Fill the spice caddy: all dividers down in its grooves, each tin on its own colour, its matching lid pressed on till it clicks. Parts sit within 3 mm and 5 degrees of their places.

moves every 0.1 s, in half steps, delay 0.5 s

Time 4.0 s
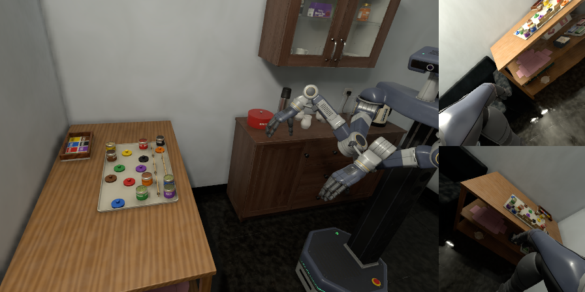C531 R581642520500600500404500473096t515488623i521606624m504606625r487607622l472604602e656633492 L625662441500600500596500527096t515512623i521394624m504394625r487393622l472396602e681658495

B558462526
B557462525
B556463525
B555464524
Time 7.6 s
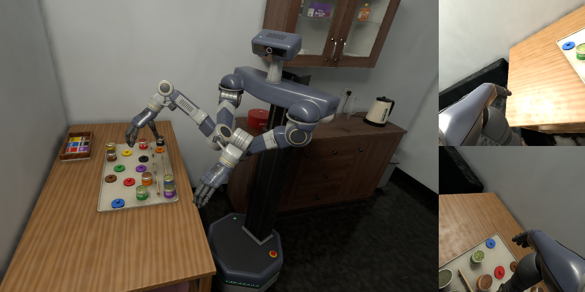C531 R435642481500600500422500438096t515488623i521606624m504606625r487607622l472604602e515633485 L506662425500600500578500563096t515512623i521394624m504394625r487393622l472396602e537658498

E425523
E393532
E371539
E362541
E367540
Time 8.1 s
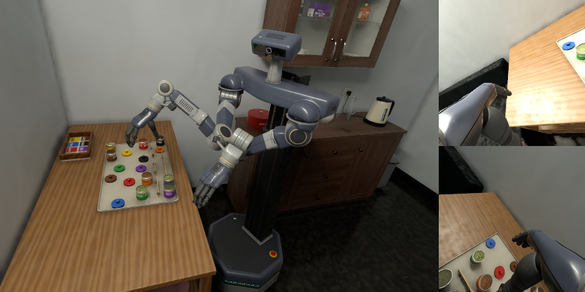C531 R435642481500600500422500438096t515488623i521606624m504606625r487607622l472604602e515633485 L507662425500600500578500563096t515512623i521394624m504394625r487393622l472396602e537658498

E385534
E416525
E452515
hold
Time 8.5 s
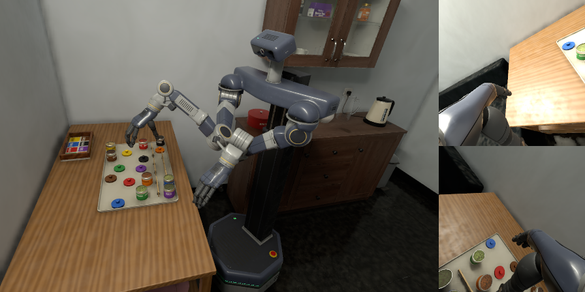C531 R435642481500600500422500438096t515488623i521606624m504606625r487607622l472604602e515633485 L506662425500600500578500563096t515512623i521394624m504394625r487393622l472396602e537658498

hold
hold
hold
hold
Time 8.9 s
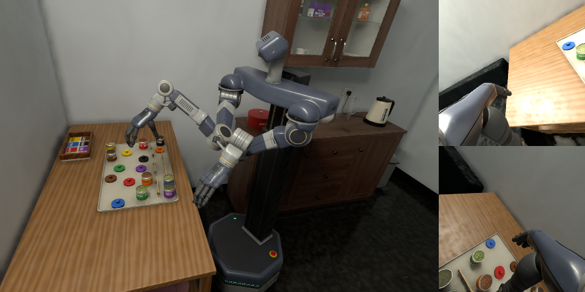C531 R435642481500600500422500438096t515488623i521606624m504606625r487607622l472604602e515633485 L506662425500600500578500563096t515512623i521394624m504394625r487393622l472396602e537658498

hold
B500498501
B500491506
B500478514
B501463522
B502452528
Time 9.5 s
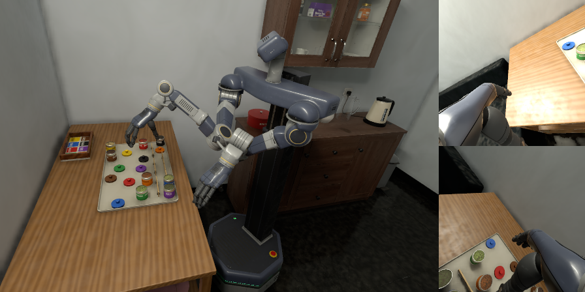C531 R435642481500600500422500438096t515488623i521606624m504606625r487607622l472604602e515633485 L506662425500600500578500563096t515512623i521394624m504394625r487393622l472396602e537658498

B502445532
B502442535
B502442535
B502447533
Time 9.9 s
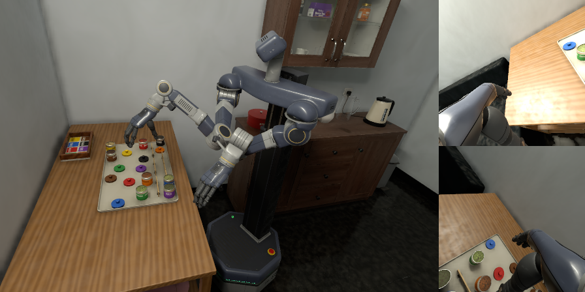C531 R433641481500600501424500434096t515488623i521606624m504606625r487607622l472604602e511633490 L506662428500600501575500566096t515512623i521394624m504394625r487393622l472396602e532658503

B502455528
B501466521
B501479513
B500492505
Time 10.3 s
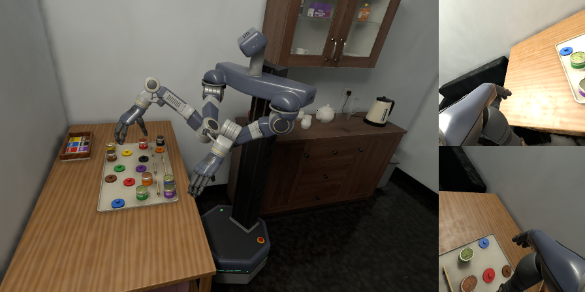C531 R420642486500600500431500427096t515488623i521606624m504606625r487607622l472604602e498633502 L498662441500600500568500573096t515512623i521394624m504394625r487393622l472396602e518658517

hold
hold
hold
hold
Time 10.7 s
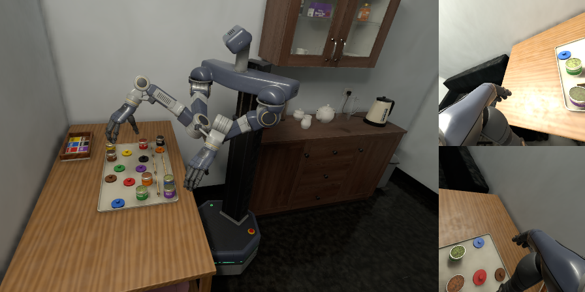C531 R412642488501600500437500423096t515488623i521606624m504606625r487607622l472604602e490633508 L493662448501600500563500578096t515512623i521394624m504394625r487393622l472396602e509658525

hold
hold
hold
hold
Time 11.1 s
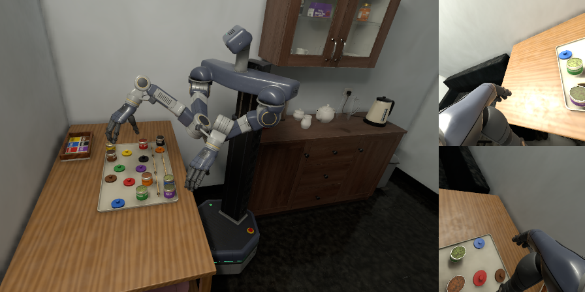C531 R414641487500600500437500423096t515488623i521606624m504606625r487607622l472604602e490633508 L495662447500600500563500578096t515512623i521394624m504394625r487393622l472396602e509658525

R502504500 L502504500
R502518502e498520500 L502518502e500518500
R502536502e498536500 L502536502e500536500
R502544502e500544500 L500544502e500544498
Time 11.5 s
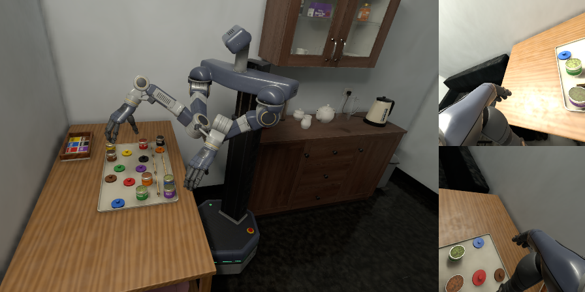C531 R413642488500600500437500423096t515488623i521606624m504606625r487607622l472604602e490633508 L494662448500600500563500578096t515512623i521394624m504394625r487393622l472396602e509658525

R500542500e498542500 L500542500e500544498
R502534500e496538500 L502534500e496538496
R502518502e496522498 L502518502e494522496
L502504502
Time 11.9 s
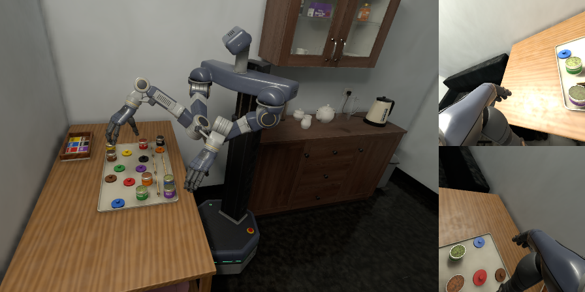C531 R413646488500600500437500423096t515488623i521606624m504606625r487607622l472604602e490637508 L494666448500600500563500578096t515512623i521394624m504394625r487393622l472396602e509662526

hold
hold
hold
hold
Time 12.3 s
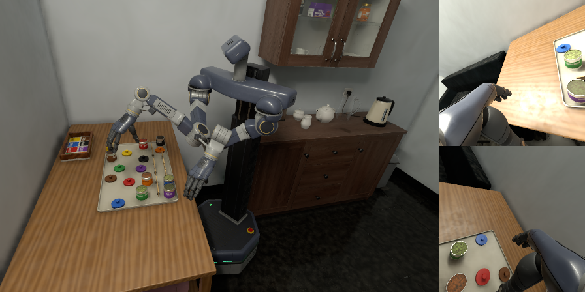C531 R413654487500600500437500423096t515488623i521606624m504606625r487607622l472604602e490645508 L494674448500600500563500578096t515512623i521394624m504394625r487393622l472396602e509670525

hold
Ri501500500r500489501l500498501
Ri502500500m501500500r500458494l502476507
Rm502500500r502436467l506446496
Ri502500500m502500500r503448447l507438468
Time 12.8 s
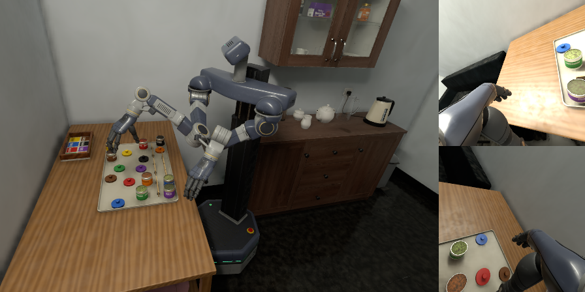C531 R413654488500600500437500423096t515488623i521606624m504606625r487607622l472604602e490645508 L494674448500600500563500578096t515512623i521394624m504394625r487393622l472396602e509670525

Rr502476454l504461454
Rr501496475l502487462
Rr500500493l500501483
hold
Rr500500498l501500498
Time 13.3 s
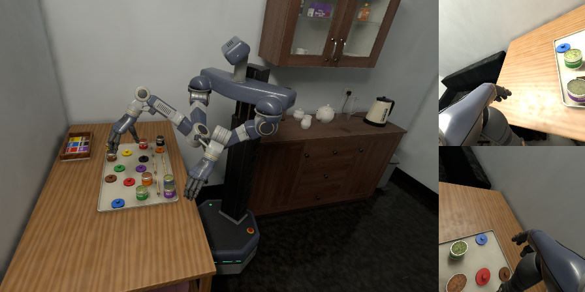C531 R413654488500600500437500423096t515488623i523605624m505606625r488551604l476565606e490645508 L494674448500600500563500578096t515512623i521394624m504394625r487393622l472396602e509670525

R496492500496502502500
R490480499492504503500e486504501
R482468499487504507500e476508502
R476458496483506509500e468512503
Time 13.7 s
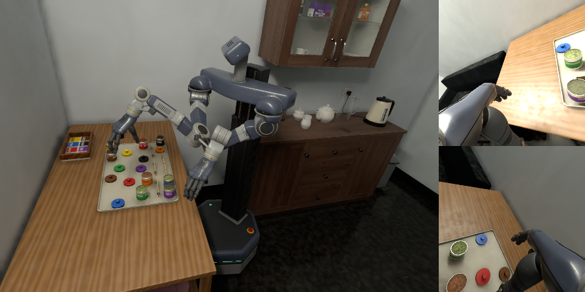C531 R413654488500600500437500423096t515488623i524605624m506606625r490540568l478539561e490645508 L494674448500600500563500578096t515512623i521394624m504394625r487393622l472396602e509670525

R472446496479508510500e461512505
R470434496475508514500e451514508
R470424494473506516500e445518512
R474418494471504516500e436518517
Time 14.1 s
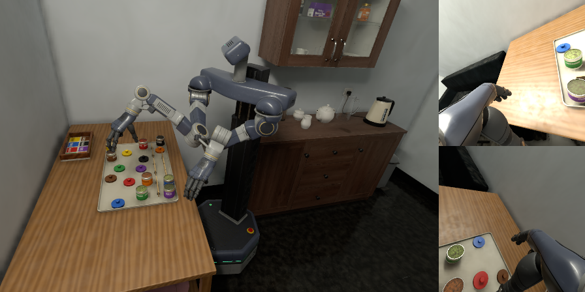C531 R410650487497600495435494424096t515488623i524605624m506606625r490540566l479539560e487645508 L494674448500600500563500578096t515512623i521394624m504394625r487393622l472396602e509670525

R482414495469500518500e432522523
R490414495470498520500e432522527
R498418496476496520500e427520532
R506422496480494523500e427520538
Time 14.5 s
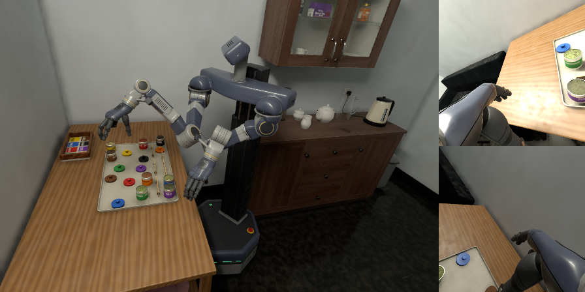C531 R403636485487597477433475431096t515488623i524605624m506606625r490540566l479539560e477648510 L494674448500600500563500578096t515512623i521394624m504394625r487393622l472396602e509670525

R516434495484492523500e428522544
R527448492490488523500e430522551
R535468487494484520500e431520557
R542488481499482514500e435520563
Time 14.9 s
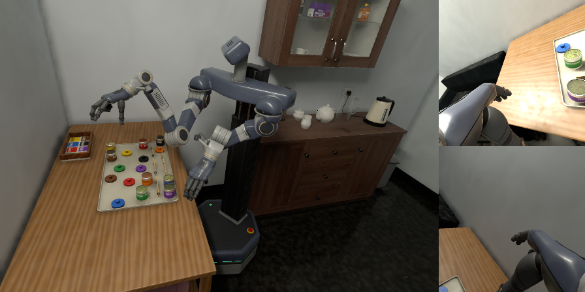C531 R400617482475587458438452438096t515488623i524605624m506606625r490540566l479539560e462652515 L494674448500600500563500578096t515512623i521394624m504394625r487393622l472396602e509670525

R547502484501482510500e436514567
R552504496504484506500e436502569
R557506511504486500500e434490575
R557516519506490496500e435480581
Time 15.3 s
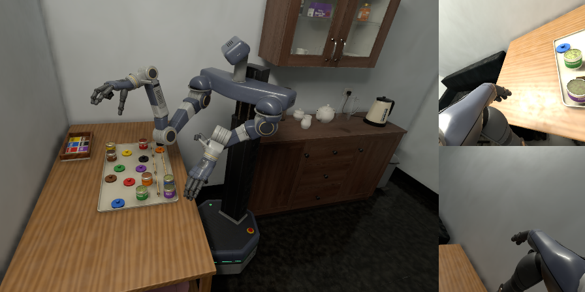C531 R405605480465578449453438437096t515488623i524605624m506606625r490540566l479539560e446657526 L494674448500600500563500578096t515512623i521394624m504394625r487393622l472396602e509670525

R552538522513494493500e441478584
R546558524519496489500e449476584
R540574529523498486500e459476585
R535584537528500482500e467476584
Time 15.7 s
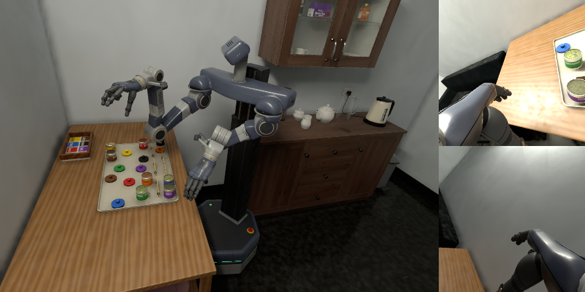C531 R415606478467578447464437431096t515488623i524605624m506606625r490540566l479539560e431657541 L494674448500600500563500578096t515512623i521394624m504394625r487393622l472396602e509670525

R529588542530504480500e474478580
R522588548530508480500e480478575
R520586550528510480500e486482571
R518580552526510480500e493482564
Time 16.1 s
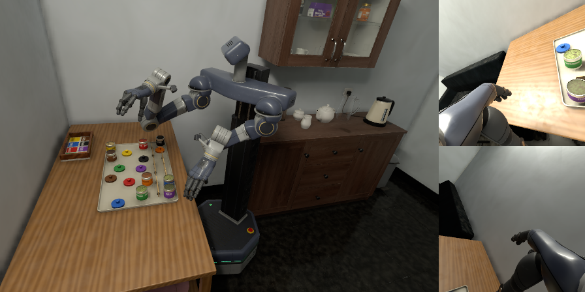C531 R425619484474586457462450422096t515488623i524605624m506606625r490540566l479539560e420652560 L494674448500600500563500578096t515512623i521394624m504394625r487393622l472396602e509670525

R516570551526510482500e493484558
R514560547523510484500e496486546
R513548539519510487500e497488538
R510536531513508491500e502492526
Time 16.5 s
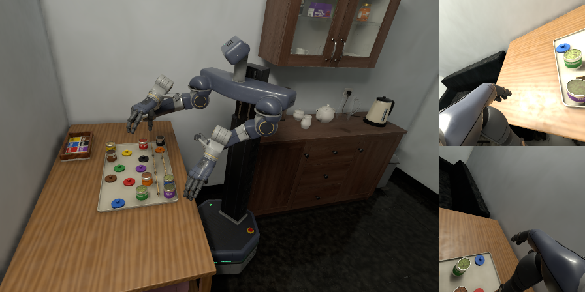C531 R430640495486596478452474416096t515488623i524605624m506606625r490540566l479539560e415648576 L494674448500600500563500578096t515512623i521394624m504394625r487393622l472396602e509670525

R508524523509506493500e503496518
R505512512506504494500e499496510
R504502504
hold
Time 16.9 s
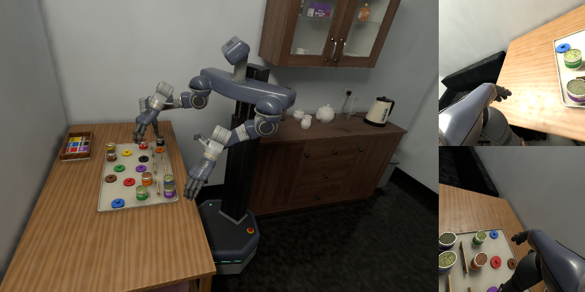C531 R433654506497600495443494418096t515488623i524605624m506606625r490540566l479539560e414645587 L494674448500600500563500578096t515512623i521394624m504394625r487393622l472396602e509670525

R504498500
hold
R504502502500500502500t500505501i500492501m500495500 L506500496500498500500
R509512507500508502500t500512501i500485501m500488500e499488508 L522500482500492500500
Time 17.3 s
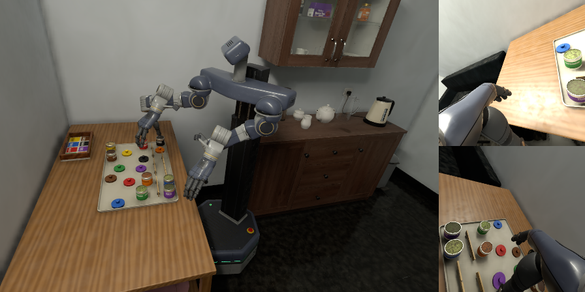C531 R434658510501600500440501420096t515488623i524605624m506606625r490540566l479539560e414644590 L494674448500600500563500578096t515512623i521394624m504394625r487393622l472396602e509670525

R515524515502516504500i500486501m500488500e497470512 L539500463500486500500
R520538524504526504500t500513500i500489500m500488500e493456515 L560498447500478502500
R528550528506532504500t500513500i500489500m500488500e490450501 L575500436500472502500
R530556530506534504500t500514500i500489500m500488500e491444485 L585500435500470500500
R530558530506536504500t500513500i500489500m500488500e491446467 L591500437500468500500
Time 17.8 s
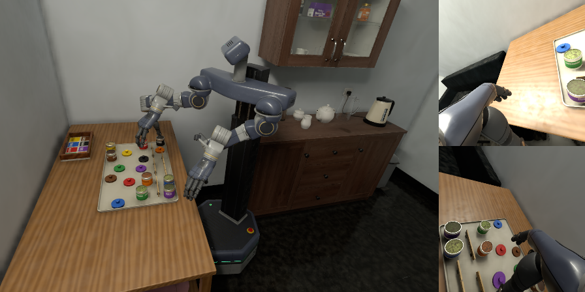C531 R434658510500600500440500420096t515490624i524601625m506604625r490540566l479539560e414643591 L495674447500600500562500578096t515512623i521394624m504394625r487393622l472396602e508670524

R528558532508536505500t500512500i500488500m500488500e492448451 L595498441500468500500
R528558532508536505500t500510500i500488500m500488500e495456433 L598498448500468500500
R528556530506534504500t500509500i500488500m500488500e500464426 L600500456500468500500
R526554528506532504500t500509500i500494500m500489500e502478426 L601500462498468498500
